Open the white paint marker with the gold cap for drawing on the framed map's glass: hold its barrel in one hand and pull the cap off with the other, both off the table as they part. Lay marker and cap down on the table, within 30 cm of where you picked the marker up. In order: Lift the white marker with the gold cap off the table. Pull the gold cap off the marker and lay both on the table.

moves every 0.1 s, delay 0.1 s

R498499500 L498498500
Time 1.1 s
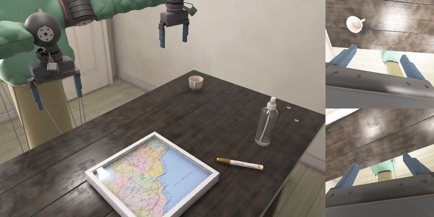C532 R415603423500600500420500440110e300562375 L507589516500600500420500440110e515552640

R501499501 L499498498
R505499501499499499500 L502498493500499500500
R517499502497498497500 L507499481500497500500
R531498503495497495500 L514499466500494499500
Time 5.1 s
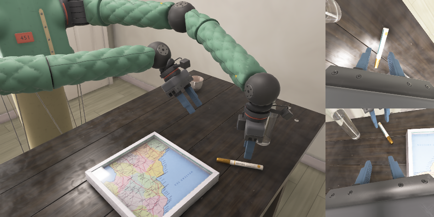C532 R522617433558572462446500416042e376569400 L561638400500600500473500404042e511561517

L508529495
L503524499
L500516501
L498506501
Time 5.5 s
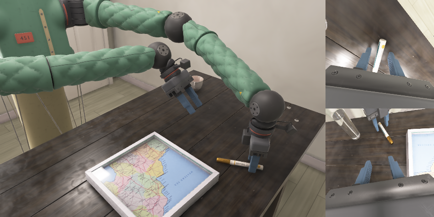C532 R522617433558572462446500416042e376569400 L564649399500600500473500404042e508568513

R498497501 L497502501
hold
hold
hold
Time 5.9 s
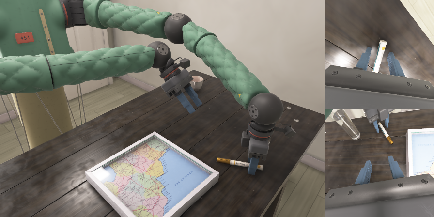C532 R522617434558572462446500416042e376568400 L563650399500600500473500404042e508568512

hold
L498498501500500500460
L498498501500500500460
L498498501500500500460
hold
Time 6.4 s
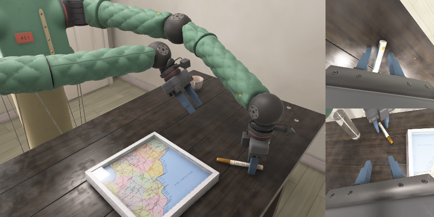C532 R522617434558572462446500416042e376569400 L563650399500600500473500404019e508569512

L498498501500500499481
hold
L498497501
L498494501500500500500
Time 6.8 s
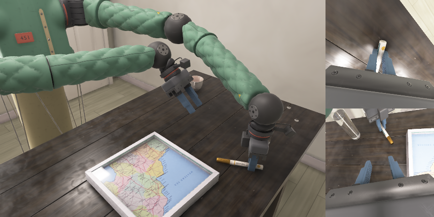C532 R522617434558572462446500416042e376569400 L563650399500600500473500404014e508568512

L498486501
R499499500 L498475501
R503502498 L496468505500503500500
R508507494 L491465511500507500500
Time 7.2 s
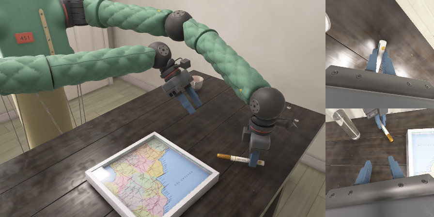C532 R522617433558572462446500416042e376569400 L563644399500600500472500404014e509566513

R513511491 L486471521500512500500
R517513489 L481481529500518500500e513490526
R514512490 L481491529500518500500e511495525
R509508494 L485495521500512500500e506501513
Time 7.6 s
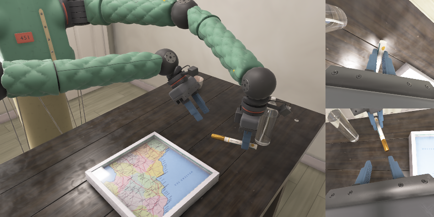C532 R530623429558572462446500416042e380572404 L557634410501600499451500413014e517556530

R503502496 L491498510501506501500
L495498503
R498498499 L497498500500501500500
L498498501
